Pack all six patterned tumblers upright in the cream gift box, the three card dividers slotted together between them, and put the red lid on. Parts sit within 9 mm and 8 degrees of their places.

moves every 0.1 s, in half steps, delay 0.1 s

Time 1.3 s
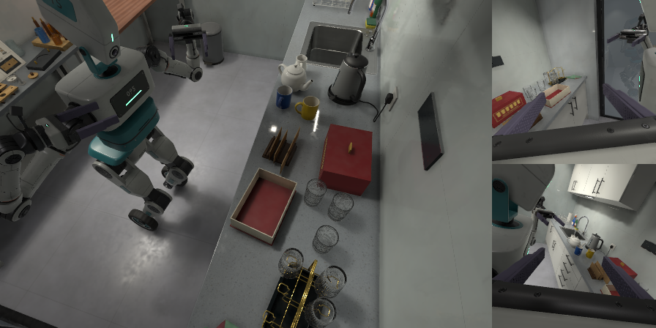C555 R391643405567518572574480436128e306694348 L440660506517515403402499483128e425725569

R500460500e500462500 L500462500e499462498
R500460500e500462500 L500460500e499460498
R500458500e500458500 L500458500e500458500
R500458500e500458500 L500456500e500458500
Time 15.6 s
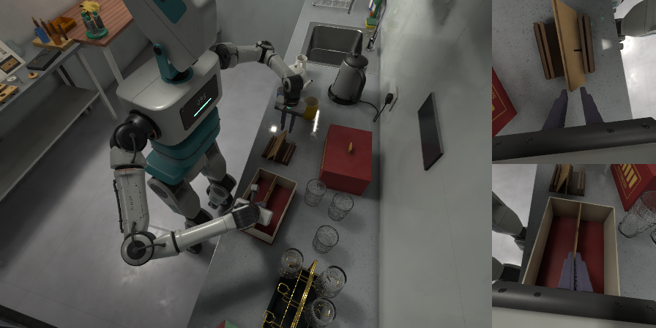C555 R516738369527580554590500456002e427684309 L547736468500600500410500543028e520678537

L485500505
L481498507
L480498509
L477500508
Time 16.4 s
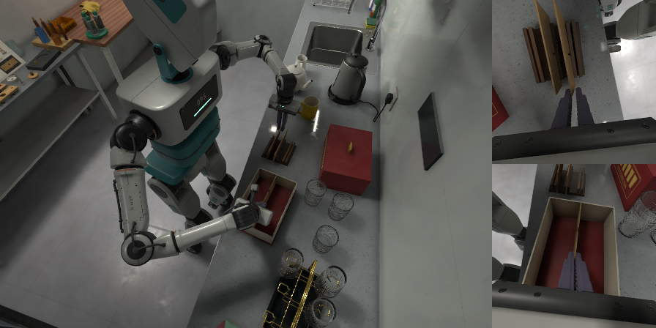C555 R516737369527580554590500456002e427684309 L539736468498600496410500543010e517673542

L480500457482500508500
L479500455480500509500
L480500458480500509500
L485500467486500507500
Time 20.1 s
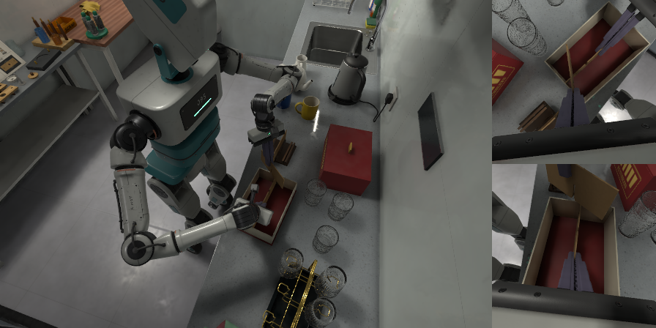C555 R516738369527580554590500456002e427684309 L522716400514597479416501445002e545672479

L486504436498466501500e494482421
L488506442498468501500e491480429
L490508451498474501500e491484443
L494510468498482501500
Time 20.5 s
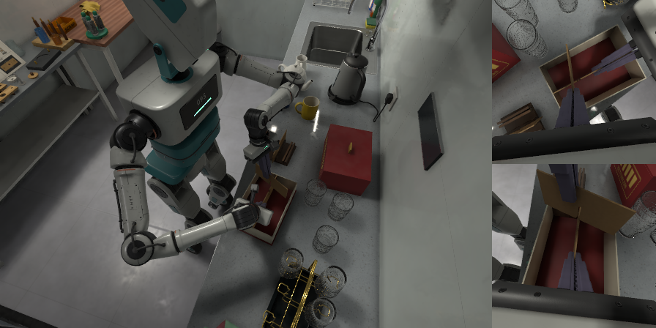C555 R516738369527580554590500456002e427684309 L520718387519597483432500427002e544668463

L496510482497490499500
L498506492499494498500
L498502496500498500500
R500500500
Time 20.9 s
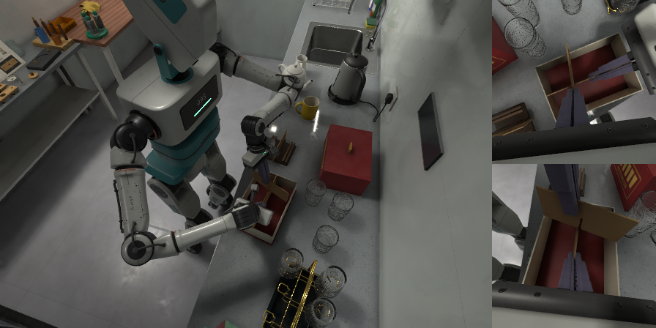C555 R516737369527580554590500456002e427684309 L519719385520597483436500423002e543669460

hold
hold
L501506502
L504514503502500499500
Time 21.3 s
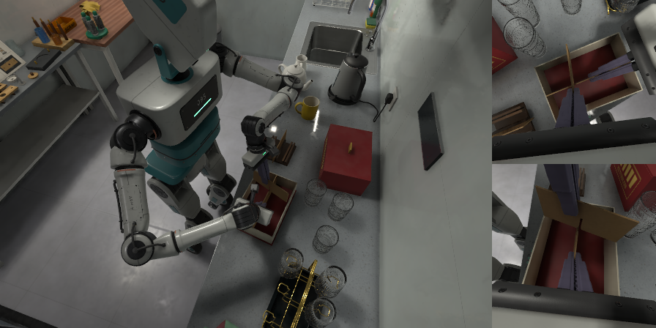C555 R516737369527580554590500456002e427684309 L519720385520597483436500423002e543669460

R502498499 L503518501502498499500
L500520500500496500500
R504498498 L497518499500488500500
R502500499 L499516498500480500500
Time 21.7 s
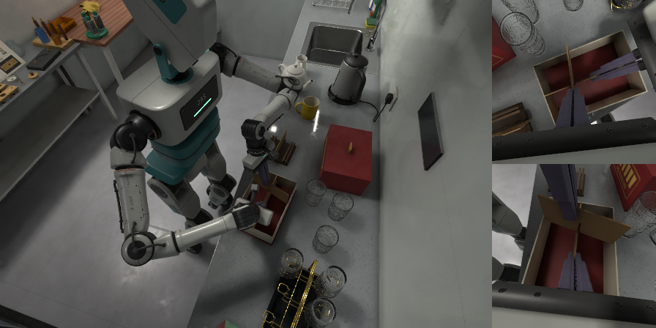C555 R517737368527580554590500456002e427684309 L519723385521597484439500421002e542671460

L499518498500476500500
R501496502 L499522498501476502500
L499526498503480501500
L498530501503486501500
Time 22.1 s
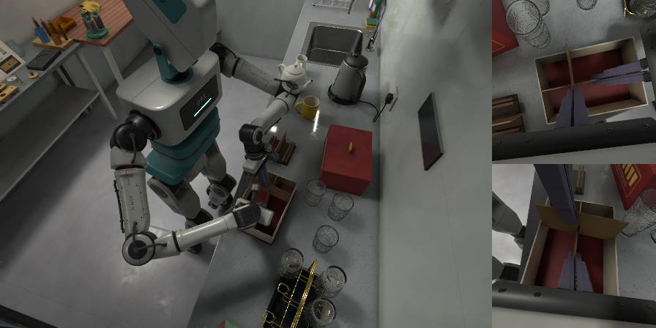C555 R517738368527580553590500456002e427684309 L519726384523597488453500412002e540673457

L499542503
L499554503
L499554503
L501548502
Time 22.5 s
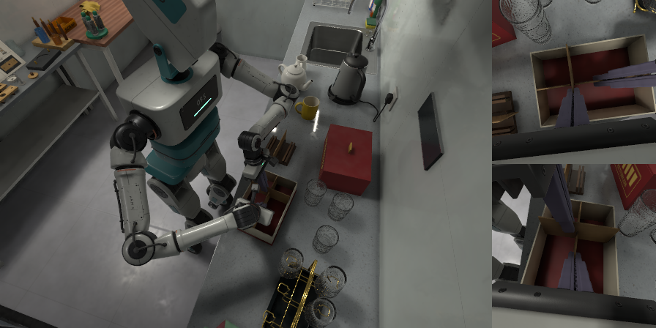C555 R517738368527580553590500456002e427684310 L519735384524597489456500410002e539677457

L501538502
L501530502
L501520502
hold
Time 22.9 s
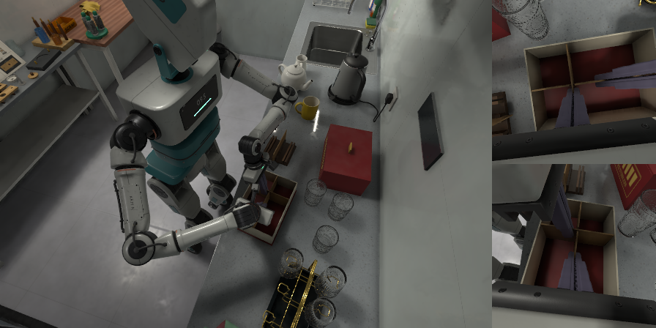C555 R517738368527580553590499456002e428684310 L519738384523597489455500410002e538679458

hold
L501516502
L501512502
L501506502
R500496500504500498516 L501502502501500502515
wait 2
L500502500500500500500
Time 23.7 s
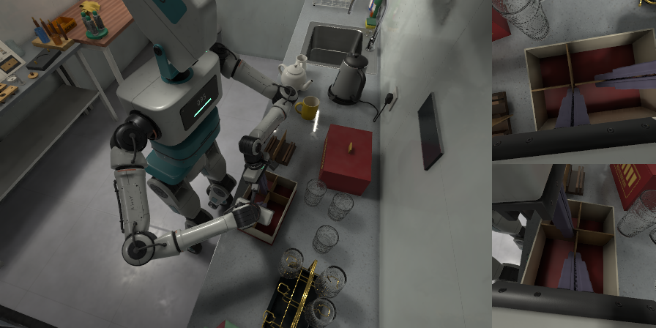C555 R517737369527580554590499456002e427684309 L519738384523597489456500410017e538679458

hold
hold
R500500500 L500496500
R500490500 L500486500
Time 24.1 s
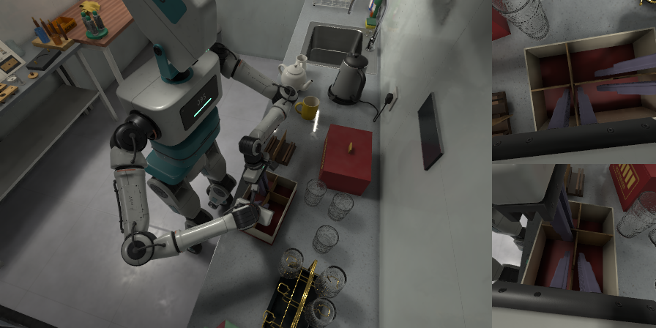C555 R517737368527579554590499456018e427684309 L519738384523597489456500410017e539679458

R500474500 L500472500500500500507
R499448498 L501446502
R502426495498502501540 L500424504500504500500e515450495
R508414483499512503540 L505420515500512500500e527422511
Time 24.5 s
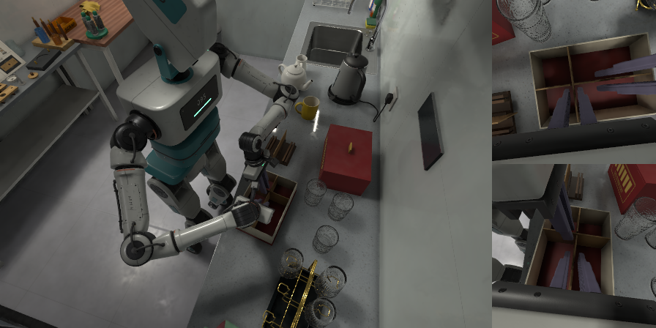C555 R517729368528579554590499455018e428680308 L519729385523597489455500411017e540672457

R514414469499522503540 L512428530500520500500e528430531
R519430456499528503540 L516450543500528500500e525456553
R522450448499534503540 L517470551503534501500e521480568
R523466445499536503534 L518488553503538501500
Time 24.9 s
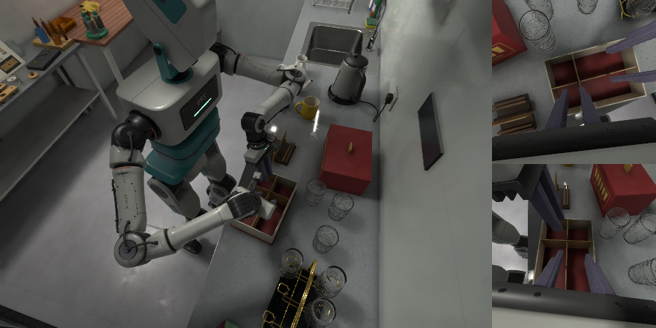C555 R520712361535581548580500440069e427673305 L522716392521597485440500420024e546662468

R523476445499536503500 L518500553500538500500
R524486442499538503500 L517510556500538500500
R524490442499538503500 L517512556500538500500
R521490441498536501500 L518512553500538500500
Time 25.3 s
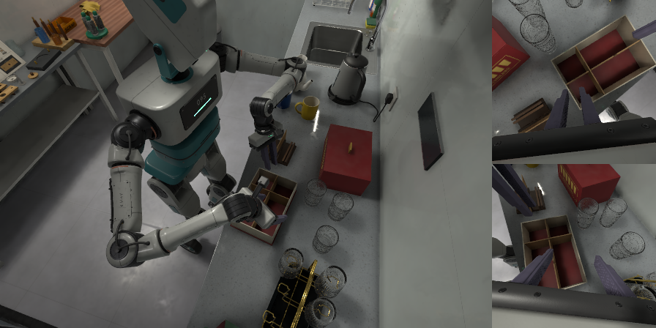C555 R525708348545582536560502420092e424670304 L525716404516597479420500440024e547662487

R521490441498536501500 L518512553500538500500
R521490441499538503500 L517512556503538501500e484508585
R522492443499538503500 L517512556503538501500
R522492443499536503500 L519512555500538500500
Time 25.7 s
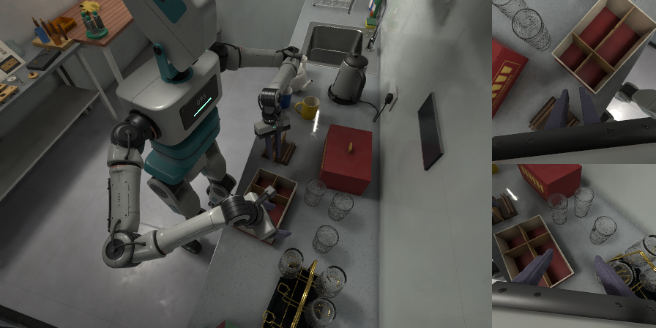C555 R530705335552582521535502406092e424668303 L529719416509597476406500466024e544663506

R519492442497536504500 L517514556500538500500
R519492441497538504500 L517514556500538500500
R519492442498538501500 L517512556500538500500
R519494442498536501500 L518512558500538500500
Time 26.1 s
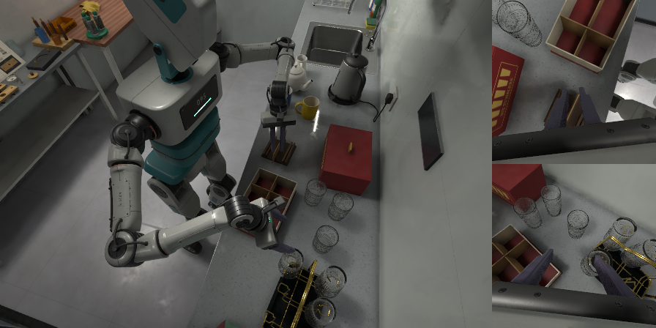C555 R534703323554584505508501400092e427667303 L533721428502597474400500494024e537661522

R518496443497536504500 L518512558500538500500
R516498449497532504500 L517512556500538500500
R513502456499528503500 L517512556502538499500
R508508470498520501500 L517510551502536499500
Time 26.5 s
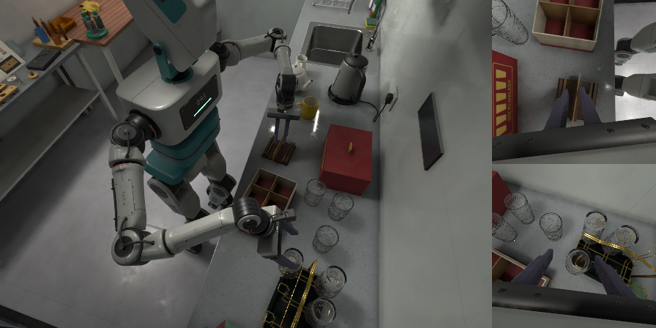C555 R538703311552585491483500402092e432666304 L537724441494596474402500522024e530659533

R503510483498510501500 L515510546500532500500
R501508493500504500500 L509508533500522500500
L505504520500514500500
L504502509
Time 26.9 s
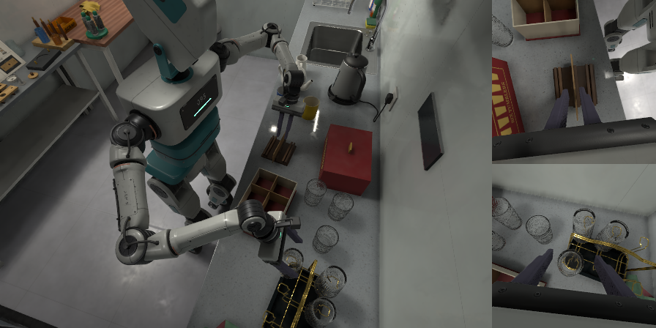C555 R539704308551585487475500403092e433667304 L540726449489596476409500541024e526657538

hold
hold
L498510501
L498520501
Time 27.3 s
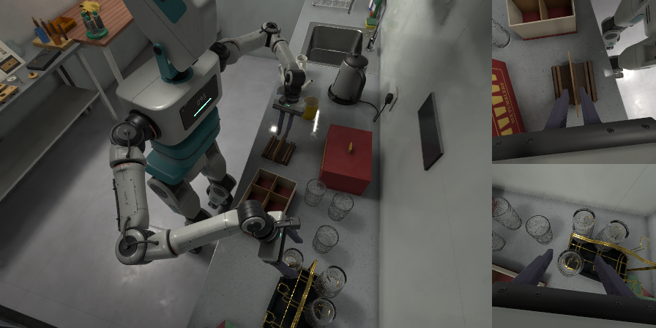C555 R539704308551585487475500403092e432667304 L540726450489596476410500543024e526657538

L500534500
L501544497
L499540498
L500526500
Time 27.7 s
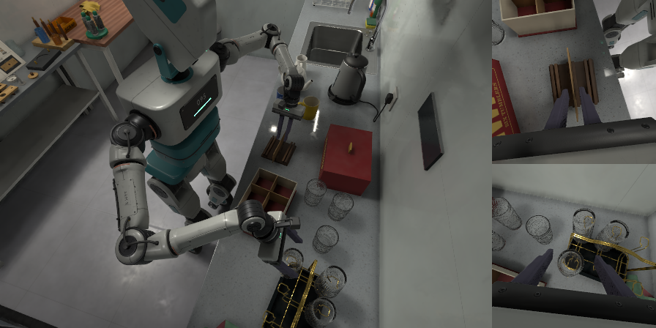C555 R539704308551585487475500403092e432667304 L540734450489596476410500543024e526660537

L501512502
hold
hold
L500500500500502500476
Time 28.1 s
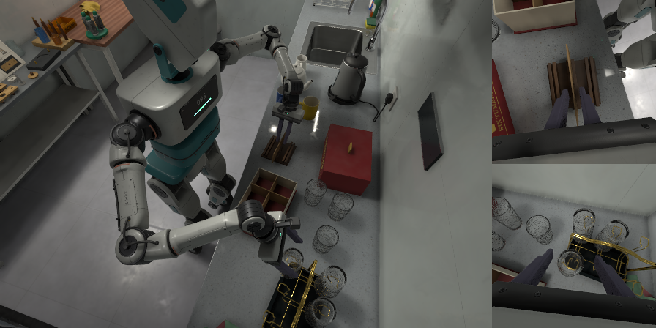C555 R539704308551585487475500403092e432667304 L540736450489596476410500543024e526660537

hold
hold
hold
L500498500
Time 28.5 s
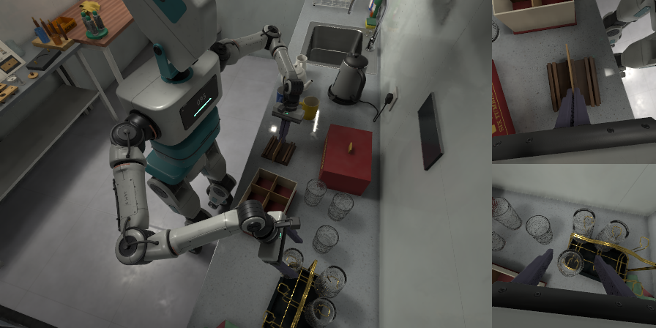C555 R539704308551585487475500403092e432667304 L540737450489596476410500544002e526660537

L500488500
L499474498
L498452496500498500500
L498432492502496499500
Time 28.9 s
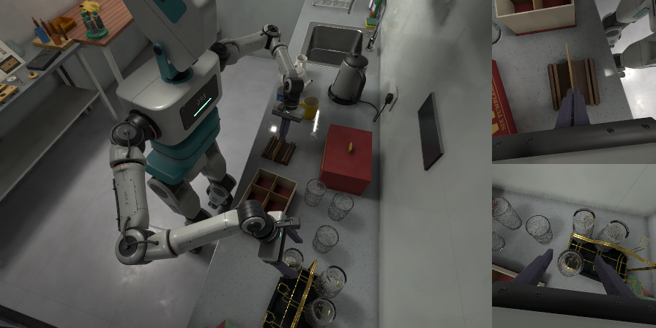C555 R539704308551585487475500403092e432667304 L540733450489596476410500543002e526659537

L492424477500488500500
L484426457500482500500e527486472
L480444439501474502500
L474468426501468502500
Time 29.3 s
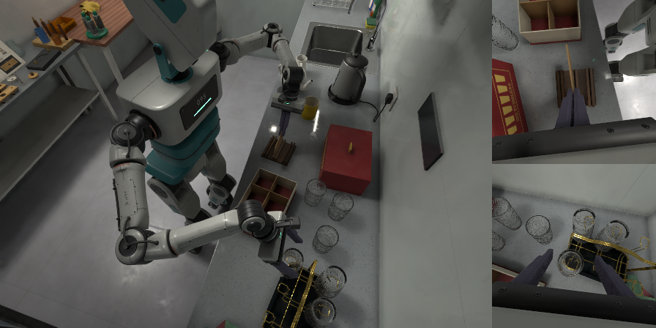C555 R539704308551585487475500403092e432666304 L538717443492597476406500533002e531656532

L472488421500464500500
L473498418497464499500
L473502420498464501500
L472504421500464500500
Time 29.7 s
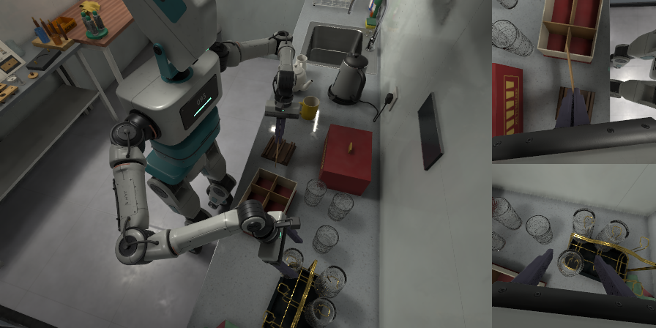C555 R539704308551585487475500403092e432666304 L532714426498597474400500508002e541659515

L472504421500464500500e533506401
L472504421498464501500e525504402
L472504421498464501500
L472504421499462498500
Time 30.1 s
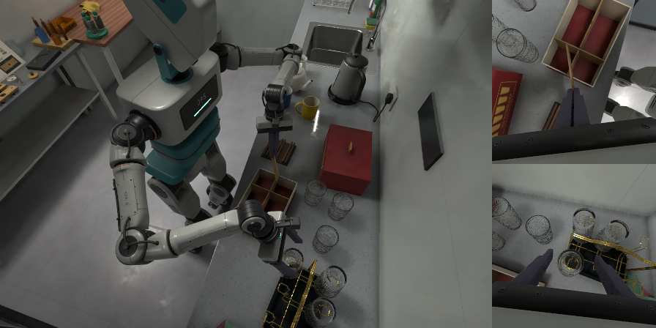C555 R539704308551585487475500403092e433666304 L525715408505597475402500481002e547661492

L472502421499464498500
L472502421498464501500
L472504422498464501500
L472504422498464501500
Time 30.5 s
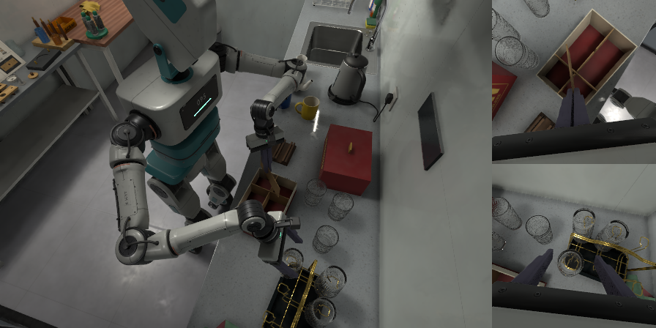C555 R539704308551585487475500403092e433667304 L519716391511597477411500455002e546662469

L472504422499464498500
L471506423499464498500
L474506430498468501500
L479508441498474501500
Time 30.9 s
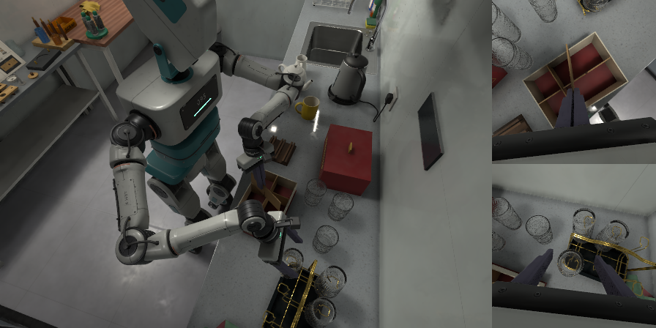C555 R539704308551585487475500403092e433667304 L513717374518597482426501432002e539662448

R501500502 L485510458497482499500
L491510476497490499500
L496506491500496500500
L499502498500498500500
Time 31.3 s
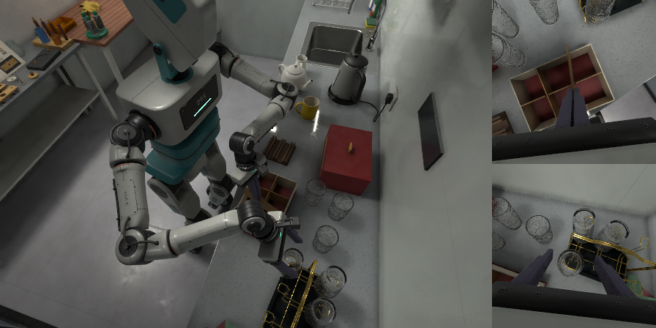C555 R539704308551585487475500403092e433667304 L510719366520597483435500424002e535663441

hold
hold
L501508502
L503516501
